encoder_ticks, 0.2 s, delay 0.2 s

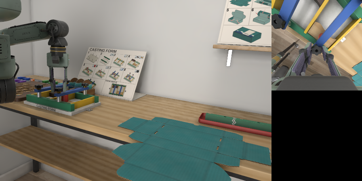R joints -69 106 54 136 -127 -101 -113, 488 -22 958, 0 0 -100, 61 -79 0, 32. Torso joints 576. Base. Camera -207 -740 1173, 87 44 -22, 46 -89 6
1258,3250,2665,3594,600,896,761,32,576,0,0,2048

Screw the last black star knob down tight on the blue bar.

1269,3237,2664,3594,606,883,1381,0,577,0,0,2048
